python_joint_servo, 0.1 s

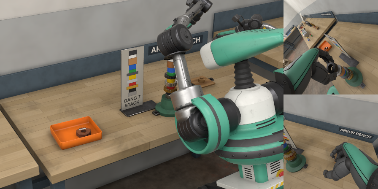R joints 142 82 -94 117 -77 65 -133, 540 -235 223, 0 49 -87, 100 1 0, 32, tips 15 14 124, 15 79 125, 7 43 74, -10 40 66, -22 39 60. L joints 161 -4 -113 63 113 -115 120, 551 -4 288, 1 0 -100, -35 -94 0, 30, tips 15 -23 124, 24 -69 125, 6 -69 125, -10 -43 56, -22 -42 51. Torso joints 77. Base. Camera -769 1017 957, 74 -49 -47, -54 -84 2
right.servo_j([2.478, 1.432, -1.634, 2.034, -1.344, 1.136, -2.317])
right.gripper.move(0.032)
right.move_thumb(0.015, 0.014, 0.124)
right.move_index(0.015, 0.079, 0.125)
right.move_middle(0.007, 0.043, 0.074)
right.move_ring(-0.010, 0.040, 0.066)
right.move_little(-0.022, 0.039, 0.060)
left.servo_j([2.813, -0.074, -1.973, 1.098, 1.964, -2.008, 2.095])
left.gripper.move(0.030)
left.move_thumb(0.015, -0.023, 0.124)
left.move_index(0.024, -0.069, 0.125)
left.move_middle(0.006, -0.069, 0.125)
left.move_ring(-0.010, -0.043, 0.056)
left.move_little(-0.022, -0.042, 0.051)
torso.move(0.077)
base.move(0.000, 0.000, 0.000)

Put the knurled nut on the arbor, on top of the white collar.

right.move_middle(0.007, 0.044, 0.073)
right.move_ring(-0.010, 0.041, 0.066)
right.move_little(-0.021, 0.039, 0.060)
left.servo_j([2.790, -0.054, -1.946, 1.132, 1.934, -2.008, 2.118])
left.gripper.move(0.016)
left.move_thumb(0.017, -0.045, 0.118)
left.move_index(0.022, -0.057, 0.122)
left.move_middle(0.006, -0.059, 0.122)
left.move_little(-0.021, -0.041, 0.051)
